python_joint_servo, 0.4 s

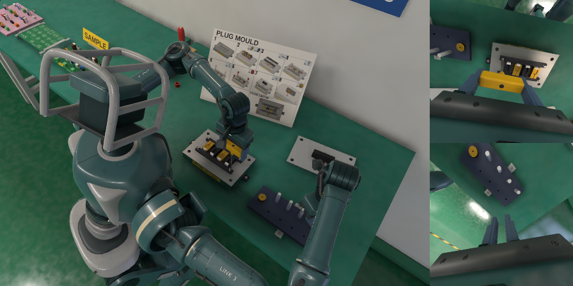R joints 130 76 -108 104 -75 109 -46, 381 -401 182, -1 0 -100, 97 -24 -1, 16. L joints 109 1 -84 93 -74 95 -73, 350 -84 160, 5 1 -100, -22 98 -1, 75. Torso joints 259. Base. Camera -48 -517 944, 37 49 -79, 82 -57 2
right.servo_j([2.272, 1.318, -1.879, 1.823, -1.307, 1.896, -0.806])
right.gripper.move(0.016)
left.servo_j([1.899, 0.015, -1.466, 1.630, -1.286, 1.665, -1.276])
left.gripper.move(0.075)
torso.move(0.259)
base.move(0.000, 0.000, 0.000)

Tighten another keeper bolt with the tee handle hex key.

right.servo_j([2.270, 1.319, -1.880, 1.824, -1.308, 1.894, -0.806])
left.servo_j([1.976, 0.004, -1.552, 1.603, -1.183, 1.619, -0.447])
left.gripper.move(0.066)
